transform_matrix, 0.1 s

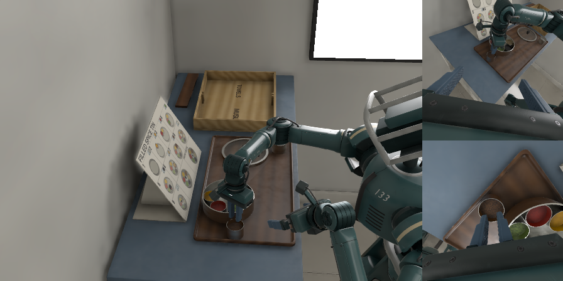R 505 -144 89, 0 -1 -100, 71 -70 1, 18. L 388 104 305, 35 -72 -60, -90 -44 0, 110. Base. Camera 661 1112 1257, -6 -82 -57, -100 9 -3
right matrix: 0.701 0.714 0.001 0.505 0.714 -0.701 -0.006 -0.144 -0.003 0.005 -1.000 0.089; gripper: 0.018
left matrix: 0.270 -0.897 0.350 0.388 -0.541 -0.442 -0.716 0.104 0.797 0.004 -0.604 0.305; gripper: 0.110
base: 0.000 0.000 0.000

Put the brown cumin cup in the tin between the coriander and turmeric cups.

right matrix: 0.701 0.713 0.003 0.506 0.713 -0.701 0.002 -0.139 0.004 0.000 -1.000 0.088
